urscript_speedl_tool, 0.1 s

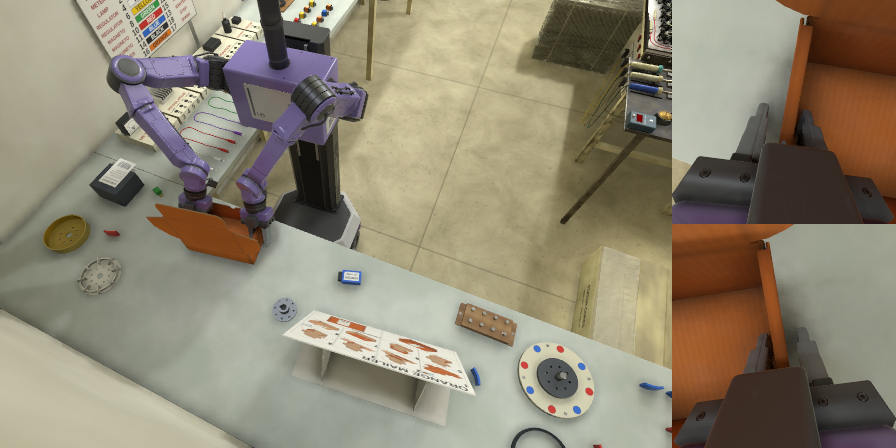R -509 1080 659, -21 88 -42, -96 -11 25, 32. L -282 1080 601, 0 89 -46, -96 13 25, 36. Base. Camera 1105, -3 85 52, 100 3 0

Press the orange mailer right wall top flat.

speedl(in_tool([0.003, 0.001, 0.007, 0.00, 0.00, 0.00]), a=5) # right
rq_move(159) # right
speedl(in_tool([0.000, 0.000, 0.000, 0.00, 0.00, 0.00]), a=5) # left
rq_move(156) # left
set_base([0.000, 0.000, 0.00])
